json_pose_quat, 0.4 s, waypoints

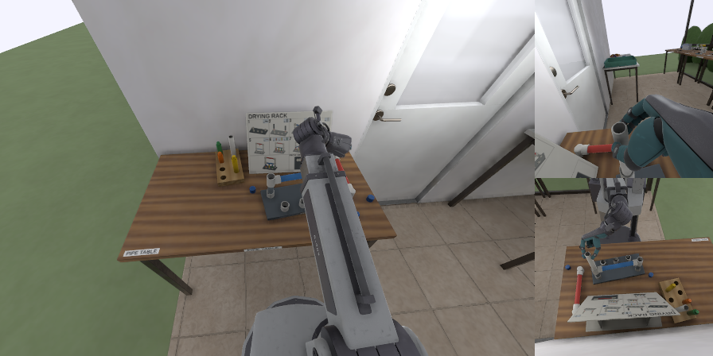R 669 -12 274, 68 -11 -73, -14 -99 1, 21, tips 15 30 122, 24 65 123, 6 66 123, -8 28 65, -17 31 57. Base. Camera 37 181 747, 67 8 -74, 12 -99 0
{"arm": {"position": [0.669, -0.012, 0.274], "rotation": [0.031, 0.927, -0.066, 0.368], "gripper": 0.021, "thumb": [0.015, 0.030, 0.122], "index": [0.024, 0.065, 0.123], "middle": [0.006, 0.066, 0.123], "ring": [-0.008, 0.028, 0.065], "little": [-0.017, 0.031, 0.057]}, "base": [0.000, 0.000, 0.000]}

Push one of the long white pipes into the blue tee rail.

{"arm": {"position": [0.668, -0.012, 0.271], "rotation": [0.031, 0.927, -0.065, 0.367], "gripper": 0.006, "thumb": [0.016, 0.046, 0.116], "index": [0.023, 0.058, 0.121], "middle": [0.006, 0.058, 0.120], "ring": [-0.008, 0.029, 0.063], "little": [-0.016, 0.031, 0.058]}}
